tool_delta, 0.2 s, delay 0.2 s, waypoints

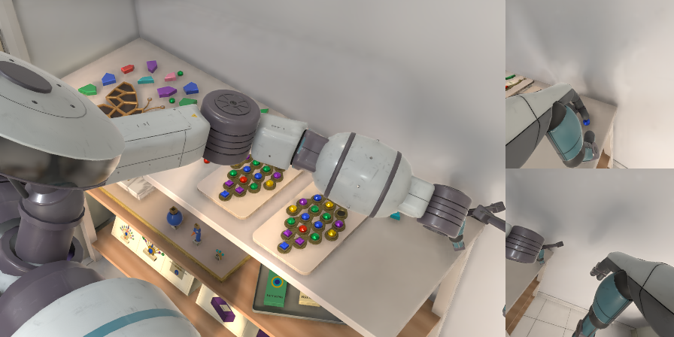R 451 819 581, 0 100 0, 77 0 63, 119, tips 21 -14 152, 30 130 154, 6 130 155. L 441 1062 891, 35 94 -1, 8 -4 -100, 15, tips 24 -33 133, 25 -83 136, 9 -54 93. Base. Camera 1083, -1 69 72, 100 1 0

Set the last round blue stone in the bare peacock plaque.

R500500501 L498490499498482524501t500501501i500501499m500500500 B500499500
